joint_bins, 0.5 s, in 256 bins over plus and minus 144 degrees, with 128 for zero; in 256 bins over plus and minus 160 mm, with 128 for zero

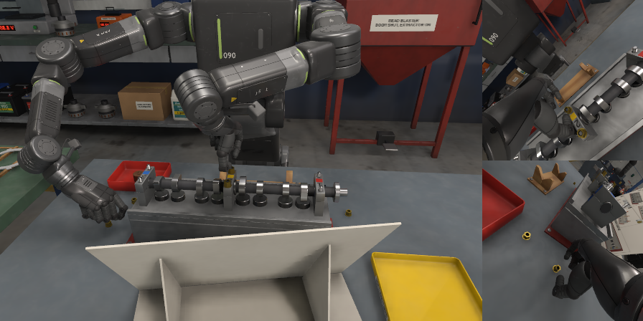R joints 73 55 -101 73 131 -57 -94, 451 -312 19, 0 1 -100, 0 100 1, 23, tips 16 21 106, 17 73 108, 7 43 74, -10 40 66, -22 39 59. L joints 90 3 -98 63 121 -107 -129, 414 7 182, 0 1 -100, 98 -18 0, 22, tips 19 -21 107, 17 -72 108, 6 -43 69, -10 -40 61, -21 -40 54. Torso joints 342. Base. Camera 1079 128 582, -86 -13 -50, -13 99 -2

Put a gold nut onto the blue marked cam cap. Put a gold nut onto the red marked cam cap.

128 128 128 128 128 128 128 61 128 128 128 128 128 128 128 128 128 128 128 128 128 128 128 129 149 128 142 133 139 146 62 127 127 128 128 128 128 128 128 130 128 128 130 128 129 131 129 128 128 128
